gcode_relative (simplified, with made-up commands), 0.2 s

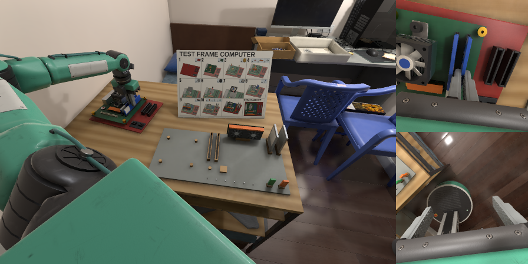R 441 -237 284, 0 0 -100, 0 -100 0, 110. L 423 729 56, 1 1 -100, 37 -93 0, 5. Base. Head 40 47. Camera 113 51 573, 52 44 -73, 64 -77 0

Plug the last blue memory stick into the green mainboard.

T1 G91 G1 X-0.1 Y-0.6 Z-0.1
T2 G91 G1 X0.0 Y-0.3 Z-1.8 A0.0 B0.0 C0.0 S0.0
